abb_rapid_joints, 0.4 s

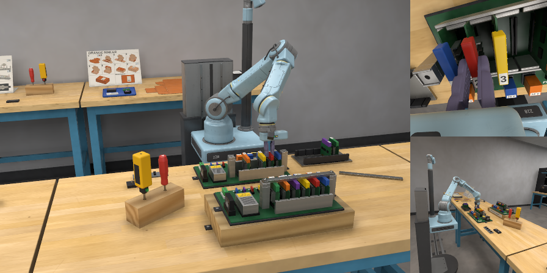R joints -58 47 -70 118 50 57 119, 526 73 90, 20 -1 -98, -3 -100 0, 11. Torso joints 517. Base. Camera 1901 -507 686, -92 22 -33, 24 97 -2
MoveAbsJ [-57.9,47.2,-70.2,118.0,49.8,56.9,118.6], vmax, fine, tool0;
g_MoveTo 10.7;
Set_torso [516.9];
Set_base [0.0,0.0,0.0];

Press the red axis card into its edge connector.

MoveAbsJ [-58.1,47.3,-70.2,118.0,49.5,57.1,118.8], vmax, fine, tool0;
g_MoveTo 25.7;
